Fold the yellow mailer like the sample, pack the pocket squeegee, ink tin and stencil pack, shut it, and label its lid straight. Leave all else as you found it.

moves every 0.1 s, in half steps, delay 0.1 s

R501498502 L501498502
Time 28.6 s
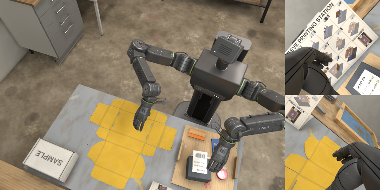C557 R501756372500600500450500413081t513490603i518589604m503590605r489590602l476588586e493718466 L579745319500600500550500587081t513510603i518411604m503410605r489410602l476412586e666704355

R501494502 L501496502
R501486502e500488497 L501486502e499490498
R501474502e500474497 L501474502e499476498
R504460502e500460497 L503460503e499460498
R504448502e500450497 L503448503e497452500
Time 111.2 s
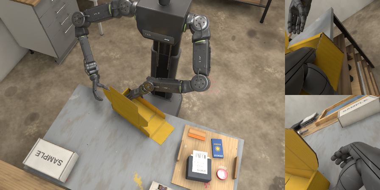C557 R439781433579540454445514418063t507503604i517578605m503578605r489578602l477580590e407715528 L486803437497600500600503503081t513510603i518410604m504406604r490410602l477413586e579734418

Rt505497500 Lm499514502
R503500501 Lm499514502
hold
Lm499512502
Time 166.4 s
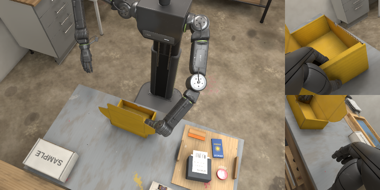C557 R416760475500600500508500400081t512490603i518587605m503589605r490589602l477584588e415665553 L512798387512596525591499458010t514471604i518449605m505449604r490449601l477449592e571730416

L503470501t499516501i500485500m499485501r500486501l500485500e518480488
R501498502 L504444502495500503500t499514501i500487500m499487501r500488501l500486500e547468481
L507422507489500505500m499493500r500492500l501490500
L510404512484500508500
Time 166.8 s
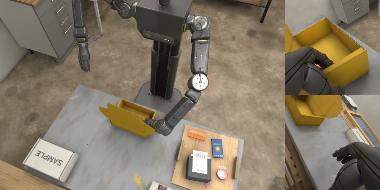C557 R414760476500600500507500400081t512489603i518589604m503589605r490590602l476587586e415665553 L512792386512597523591499458040t513486605i518434605m504434605r490434603l477433592e578725413

L513398516480500510500
L510420512485500510500
L505454508
hold
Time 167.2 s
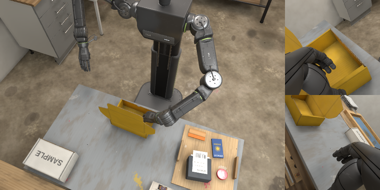C557 R415760476500600500507500400081t512489603i518589604m503589605r490590602l476587586e415665553 L513777388507599513591499458043t513489605i518433605m504433605r490432602l477430592e590720412

hold
hold
hold
hold
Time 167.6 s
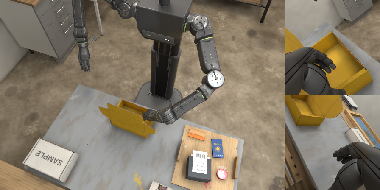C557 R414760476500600500507500400081t512489603i518589604m503589605r490590602l476587586e415665553 L513776388506599513591500458044t513489605i518433605m504433605r490432602l477430592e590720412

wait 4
Le494518506
Le493534514
Le489546519
Le485550521
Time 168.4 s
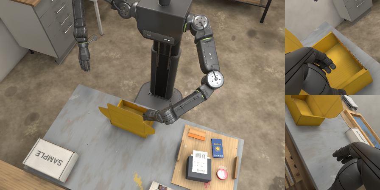C557 R414760476500600500507500400081t512489603i518589604m503589605r490590602l476587586e415665553 L513776388506599513591500457044t513489605i518433605m504433605r490432602l477430592e589724413

Le485546521
hold
hold
hold
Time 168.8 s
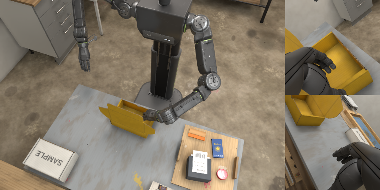C557 R414760476500600500507500400081t512489603i518589604m503589605r490590602l476587586e415665553 L513776388506599513591500458044t513489605i518433605m504433605r490432602l477430592e588730416

L503498501
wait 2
Lt500501500i500498500m500499500
Lt500510501i500488499m500493500r500497500
Lt499526497i500473494m500479497r500486499l499494498
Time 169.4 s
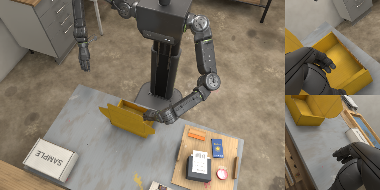C557 R414760476500600500507500400081t512489603i518589604m503589605r490590602l476587586e415665553 L513776388506599513591500458049t513491605i518429605m504431605r490432602l477430592e588730416

Lt499535489i500464487m500469492r500475496l498484494
Lt500532484m500465487r500468490l498475488
Li500483489r500471487l498473482
Lm500487492l499481484
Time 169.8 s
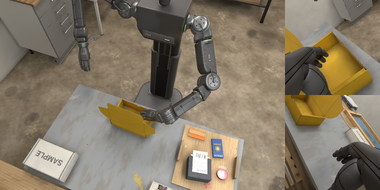C557 R414760476500600500507500400081t512489603i518589604m503589605r490590602l476587586e415665553 L513776388506599513591500458081t512529592i518394593m504394594r489398594l475405580e588730416

Li500496497r500491494
Ll499496495
L514498496499494498500t500500499
L537498488497480499500e543486500
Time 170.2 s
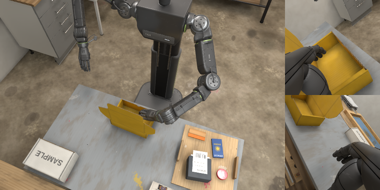C557 R414760476500600500507500400081t512489603i518589604m503589605r490590602l476587586e415665553 L513776388506599513591500458081t513531589i518390590m503389591r489389588l474395570e588730416

L560498478496466498500e572472501
L573498474497458499500e584468505
L579498470497456499500
L579498470497454499500
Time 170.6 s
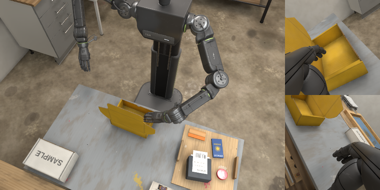C557 R414760476500600500507500400081t512489603i518589604m503589605r490590602l476587586e415665553 L524776383504599512598498479081t513531589i518390590m503389591r489389588l474395569e601725417

L577498471496454498500
R501498502 L577496471496454498500
L577496471496456498500
L577496471496456498500
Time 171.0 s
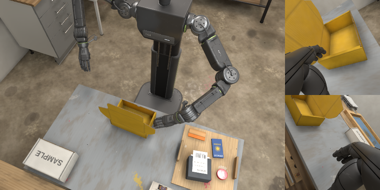C557 R414760476500600500507500400081t512489603i518589604m503589605r490590602l476587586e415665553 L535775379503599511600497503081t513531589i518390590m503389591r489389588l474395569e611724420

L577498471496456498500
L576498470496454498500
L576498470496454498500
L576496470496456498500
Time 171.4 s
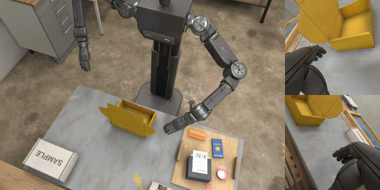C557 R415759476500600500507500400081t512489603i518589604m503589605r490590602l476587586e415665553 L550775372501600509594496533081t513531589i518390590m503389591r489389588l474395569e623719426

L577496471496456498500
L577498471496456498500
L577498471496456498500
L574498471496456498500
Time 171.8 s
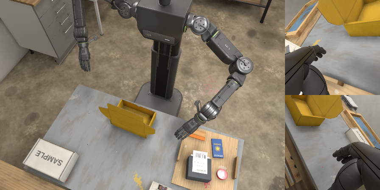C557 R415759476500600500507500400081t512489603i518589604m503589605r490590602l476587586e415665553 L562775367500600508582496556081t513531589i518390590m503389591r489389588l474395569e630716431

L574496471496454498500
L575498472496454498500
L576496470496454498500
L577498471496456498500
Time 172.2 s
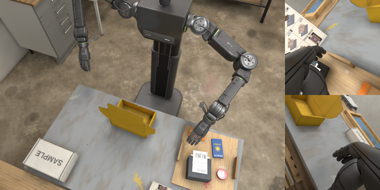C557 R415759476500600500507500400081t512489603i518589604m503589605r490590602l476587586e415665553 L575774362499600506564496577081t513531589i518390590m503389591r489389588l474395569e634712434

L577496471495456496500
L574496471495456496500
L574496471495454496500
L574498471496454498500
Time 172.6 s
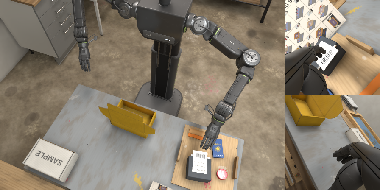C557 R415759476500600500507500400081t512489603i518589604m503589605r490590602l476587586e415665553 L588774356500600503542497591081t513531589i518390590m503389591r489389588l474395569e637710437

L575502472496454498500
L575508472496456498500
L567528475496460498500
L550562482496470498500
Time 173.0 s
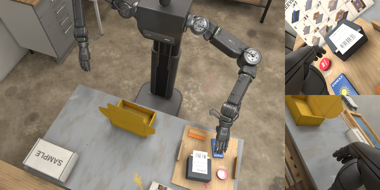C557 R415759476500600500507500400081t512489603i518589604m503589605r490590602l476587586e415665553 L601776351500600501517499599081t513531589i518390590m503389591r489389588l474395569e638710438

L531574489496482498500
L514554496
L506526501
hold
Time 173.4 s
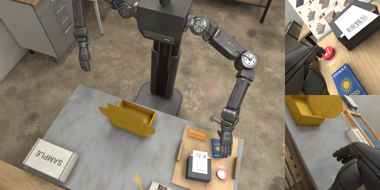C557 R415759476500600500507500400081t512489603i518589604m503589605r490590602l476587586e415665553 L605785349500600500509500600081t513531589i518390590m503389591r489389588l474395569e636714437

L499500503500500500500
hold
hold
L503524501
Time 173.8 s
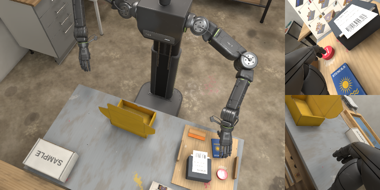C557 R415759476500600500507500400081t512489603i518589604m503589605r490590602l476587586e415665553 L604786350500600500509500600081t513531589i518390590m503389591r489389588l474395569e635715437

L503548501500502500500
L504562502
L504562502
L502556503
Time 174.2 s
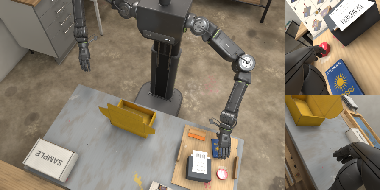C557 R415759476500600500507500400081t512489603i518589604m503589605r490590602l476587586e415665553 L605795349500600500509500600081t513531589i518390590m503389591r489389588l474395569e633719436

L501548502
L499532503
L501514502
hold
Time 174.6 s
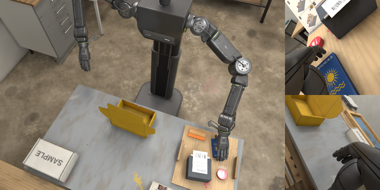C557 R415759476500600500507500400081t512489603i518589604m503589605r490590602l476587586e415665553 L605801349500600500510500600081t513531589i518390590m503389591r489389588l474395569e630723435

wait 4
L498498501
hold
hold
hold
L501498502t500498503i500503503m500503503r500503502l501502503
Lt500496504i500505504m500505504r500505504l502504504
Lt500496504i500506504m500505504r500505504
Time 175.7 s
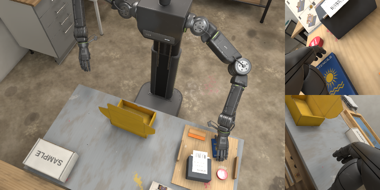C557 R415759476500600500507500400081t512489603i518589604m503589605r490590602l476587586e415665553 L605801349500600500509500600081t513530589i518390590m503390591r489390588l474395570e630723435

Lt500497503i500506505m500505504r500505504l501503504
Li500505504m500505504r500505504
Lt500498501i500504503m500505503r500505504
Lt500498501i500506504m500505503r500505503l501504504
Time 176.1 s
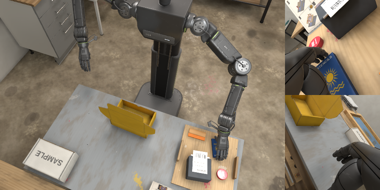C557 R415759476500600500507500400081t512489603i518589604m503589605r490590602l476587586e415665553 L605801349500600500509500600081t513526594i518398597m504397597r490397594l476399575e630723435

Lt500497502i500506504m500505504r500505503l501504504
Lt500497502i500506503m500504503r500505503l500504504
Lt500502499i500500499m500505503r500504503l500505504
Lm500506503r500499500l500505504
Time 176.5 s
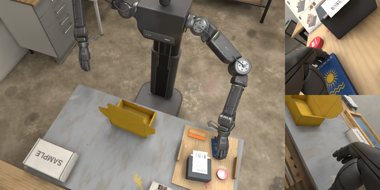C557 R415759476500600500507500400081t512489603i518589604m503589605r490590602l476587586e415665553 L605801349500600500509500600081t513524596i518402599m504402601r490403598l476404579e630723435

Lt500498501i500502501m500501500r500501500l500506504
Lt500492504i500505503m500502500r500502501l500504503
Lt500489505i500507503m500504500r500502501
Lt500490505i500507503
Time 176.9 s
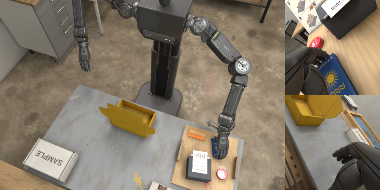C557 R415759476500600500507500400081t512489603i518589604m503589605r490590602l476587586e415665553 L605801349500600500509500600081t513523596i518402599m504403601r490403598l476410584e630723435

Lm500505501r500504501
Li500508503
Lt499495502
Lr500503501
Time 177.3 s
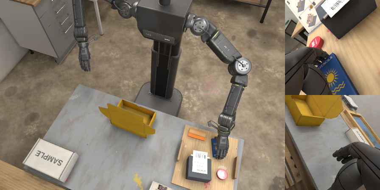C557 R415759476500600500507500400081t512489603i518589604m503589605r490590602l476587586e415665553 L605801350500600501510499600081t513520598i518403599m504403601r490403598l477410585e630723435

hold
L500496500
L500474500t498496501
L500446500
L501414502
L501394504
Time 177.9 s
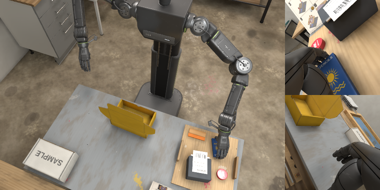C557 R415759476500600500507500400081t512489603i518589604m503589605r490590602l476587586e415665553 L605797349500600500510500600081t514520598i518402599m503403601r489403598l477410585e632721435

L499382503t497497501m500506502
L499384503
L499418503
L499456503
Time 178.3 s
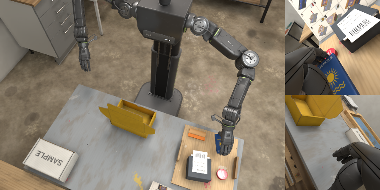C557 R415759476500600500507500400081t512489603i518589604m503589605r490590602l476587586e415665553 L605777349501600500509500600081t513520598i518403599m503403601r489403598l477410585e638710438

hold
hold
L501498502
Li500508504m501507502r501504502
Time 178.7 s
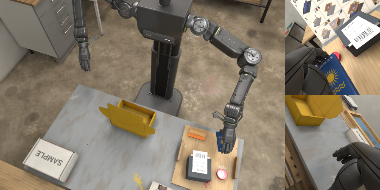C557 R415759476500600500507500400081t512489603i518589604m503589605r490590602l476587586e415665553 L605774349500600500509500600081t513520598i518403599m503403601r489403598l477410585e638709438

L484498508500508500500
L452498522500524500500
L424500533500538500500r500505502e499498498
L409500540500544500500e496498493
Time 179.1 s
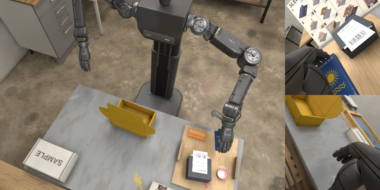C557 R415759476500600500507500400081t512489603i518589604m503589605r490590602l476587586e415665553 L598774352501600500520500598081t513520598i518403600m504403602r490403599l477410585e638709438

L405498541500546500500
L403498542501546502500
L403498542501548502500
L404498543501548502500
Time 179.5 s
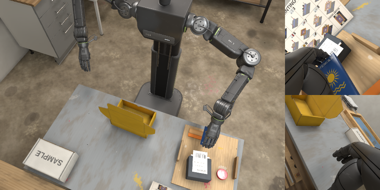C557 R415759476500600500507500400081t512489603i518589604m503589605r490590602l476587586e415665553 L584774358501600500543500590081t514521598i518403600m504404602r490404599l477410585e637710437

L406500542501548502500
L406498542500546500500
L403498542500546500500
L403498542500546500500
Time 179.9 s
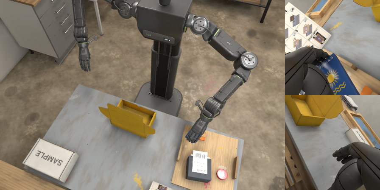C557 R415759476500600500507500400081t512489603i518589604m503589605r490590602l476587586e415665553 L565774365501600500569499573081t514521598i518403600m504404602r490404599l477410585e633714433

L403500542501548502500
L406500542501548502500
L406498542501546502500
L406498542501546502500
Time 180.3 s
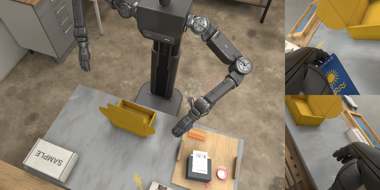C557 R415759476500600500507500400081t512489603i518589604m503589605r490590602l476587586e415665553 L549774372501600500586499551081t514521598i518403600m504404602r490404599l477410585e626719429

L405498541501546502500
L405498541500548500500e442520466
L405498541500548500500
L405498541498546501500
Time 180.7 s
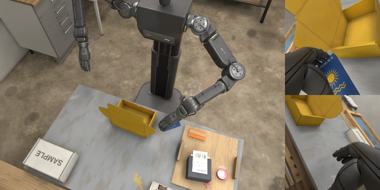C557 R414759476500600500507500400081t512489603i518589604m503589605r490590602l476587586e415665553 L532774379501600500597499525081t514521598i518403600m504404602r490404599l477410585e617723423

L406498542501546502500m500506501r501506502
L406498542501546502500
L406498542501546502500
L405498541500546500500
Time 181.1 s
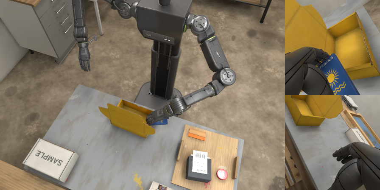C557 R414759476500600500507500400081t512489603i518589604m503589605r490590602l476587586e415665553 L516774386501600500600499497081t514521598i518403600m504404602r490404599l477410585e604726418

L405498541500546500500
L406498542500548500500
L414512540499544503500
L425534535499538503500
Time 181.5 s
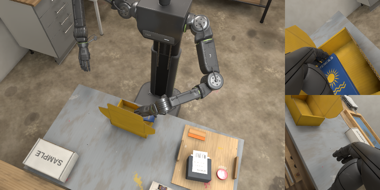C557 R414760476500600500507500400081t512489603i518589604m503589605r490590602l476587586e415665553 L501774392501600500596499473081t514521598i518403600m504404602r490404599l477410585e591728416

L445542526498528501500
L470530517500516500500
L490514507
hold
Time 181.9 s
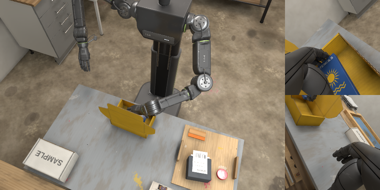C557 R414760476500600500507500400081t512489603i518589604m503589605r490590602l476587586e415665553 L492780396501600500591499458081t514521598i518403600m504404602r490404599l477410585e578731416

hold
hold
hold
hold
L503526501
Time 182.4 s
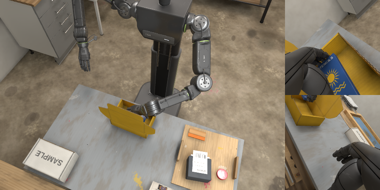C557 R414760476500600500507500400081t512489603i518589604m503589605r490590602l476587586e415665553 L492780396501600500591499458081t514521598i518403600m504404602r490404599l477410585e578731416

L503556501e489516509
L503578501e484522515
L503582501
L504578502
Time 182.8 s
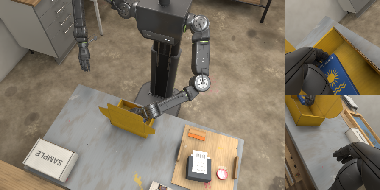C557 R414759476500600500507500400081t512489603i518589604m503589605r490590602l476587586e415665553 L492790396501600500591500458081t514521598i518403600m504404602r490404599l477410585e576733417

L503568501
L504554502
L501538502
L502522503
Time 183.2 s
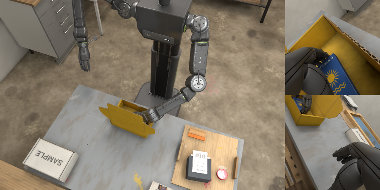C557 R414760476500600500507500400081t512489603i518589604m503589605r490590602l476587586e415665553 L492802396501600500591499458081t514521598i518403600m504404602r490404599l477410585e572738421

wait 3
Lt498498501i500504502m500503501r500503501
Lt501500500i501500500m500500501r500500501
Lt500501499i500499499m500499499r500499499l500499499
Lt499501499i500499499m500499499r500499499l500498498
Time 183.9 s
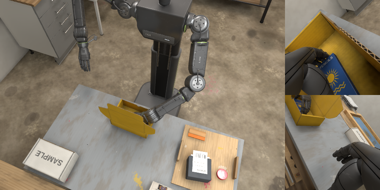C557 R414760476500600500507500400081t512489603i518589604m503589605r490590602l476587586e415665553 L492803396501600500591500458081t514521598i518402599m504403602r490403599l477410585e572738421

Lt498502498i500499499m500498498r500498498l500497498
L503500501t497503498i500498498m500498498r500497498l500497498
Lt497507493i500492493m500492493r500491493l499489491
Lt499507492m500492493
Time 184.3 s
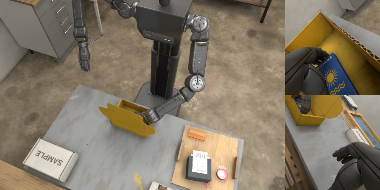C557 R414760476500600500507500400081t512489603i518589604m503589605r490590602l476587586e415665553 L492803396501600500591499458081t512525595i518399597m504400599r490400596l476407582e572739421

Lt501504496i500495496r500494495
Lt502500500m500497498l499496496
hold
Lt500499501
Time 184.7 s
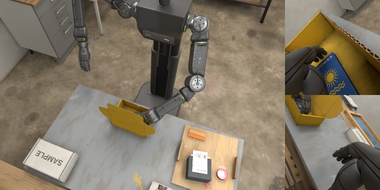C557 R414760476500600500507500400081t512489603i518589604m503589605r490590602l476587586e415665553 L492803396501600500591499458081t513530591i518393592m504393593r490392590l475398574e572739421

hold
hold
L503484501
L501460502
L501432502
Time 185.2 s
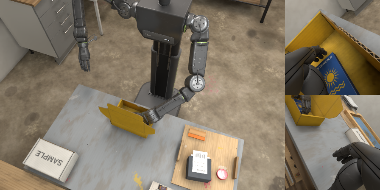C557 R414760476500600500507500400081t512489603i518589604m503589605r490590602l476587586e415665553 L492803396501600500591499458081t512529591i518393592m504392593r490392590l475397572e572738421

L503406501
L503392501
L503384501e524452470
L504402502
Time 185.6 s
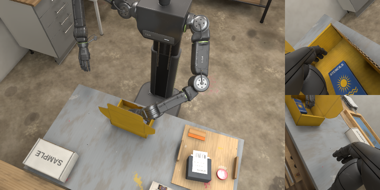C557 R414760476500600500507500400081t512489603i518589604m503589605r490590602l476587586e415665553 L492787395501600500591499458081t512529591i518393592m504392593r490392590l475397572e577732416

L504440502
L504474502
hold
hold
